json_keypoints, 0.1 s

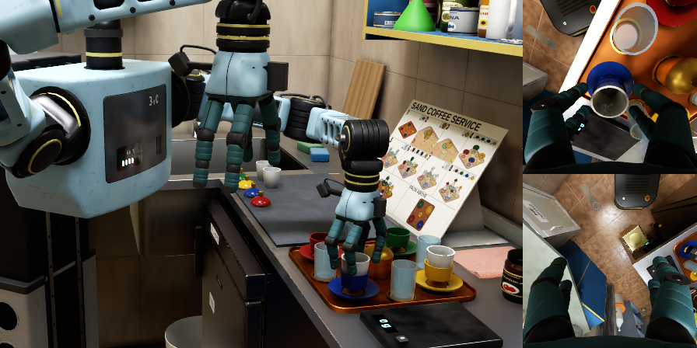R 423 -267 334, 0 0 -100, 0 100 0, 112, tips 19 -66 131, 19 66 131, -19 66 131, -19 -66 131. L 486 125 77, 0 0 -100, 36 93 0, 58, tips 19 37 131, 19 -37 131, -19 -37 131, -19 37 131. Base. Camera 709 -939 526, -35 90 -27, 93 37 3
{"right": {"points": [423.5, -266.7, 454.1, 423.0, -332.6, 334.1, 423.2, -200.9, 334.0], "thumb": [18.6, -65.9, 131.1], "index": [18.6, 65.8, 131.2], "middle": [-18.6, 65.8, 131.2], "ring": [-18.6, -65.7, 131.2]}, "left": {"points": [486.3, 124.6, 197.5, 500.0, 160.8, 77.5, 472.3, 88.4, 77.5], "thumb": [18.9, 37.0, 130.8], "index": [18.6, -36.7, 131.0], "middle": [-18.6, -36.5, 131.2], "ring": [-18.6, 36.8, 131.3]}, "base": [0.0, 0.0, 0.000]}

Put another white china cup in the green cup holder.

{"right": {"points": [423.2, -266.6, 454.2, 422.7, -332.6, 334.3, 422.9, -200.9, 334.1], "thumb": [18.6, -65.8, 131.2], "index": [18.6, 65.7, 131.2], "middle": [-18.6, 65.7, 131.2]}, "left": {"points": [482.9, 132.0, 217.9, 497.3, 169.3, 97.9, 468.0, 94.9, 97.9], "thumb": [18.9, 38.0, 130.8], "index": [18.6, -37.8, 130.9], "middle": [-18.6, -37.9, 131.2], "ring": [-18.6, 38.5, 131.2]}, "base": [0.1, 0.0, 0.000]}
